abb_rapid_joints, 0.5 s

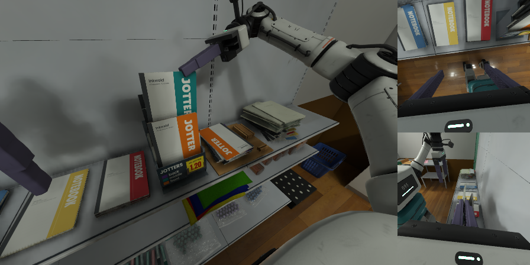R joints 116 52 -95 66 -19 88 -59, 504 -189 341, -4 91 -42, 99 -2 -13, 5. L joints 149 39 -109 107 -43 97 -117, 334 165 263, 0 0 -100, 0 -100 0, 128. Torso joints 393. Base. Head -28 36. Camera 147 -41 417, 71 -38 -59, -47 -88 0
T_ROB_R: MoveAbsJ [115.6,52.0,-95.4,65.5,-18.8,88.1,-58.9], vmax, fine, tool0;
T_ROB_R: g_MoveTo 4.8;
T_ROB_L: MoveAbsJ [148.5,39.3,-109.4,107.0,-42.6,97.4,-117.1], vmax, fine, tool0;
T_ROB_L: g_MoveTo 128.0;
Set_torso [392.8];
Set_base [0.0,0.0,0.0];
Set_head [-27.9,36.2];

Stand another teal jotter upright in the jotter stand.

T_ROB_R: MoveAbsJ [114.0,54.0,-96.0,72.7,-22.1,84.2,-58.9], vmax, fine, tool0;
T_ROB_R: g_MoveTo 0.0;
T_ROB_L: MoveAbsJ [148.5,39.3,-109.4,106.9,-42.6,97.4,-117.1], vmax, fine, tool0;
Set_base [-0.1,0.0,0.0];
Set_head [-27.8,36.3];
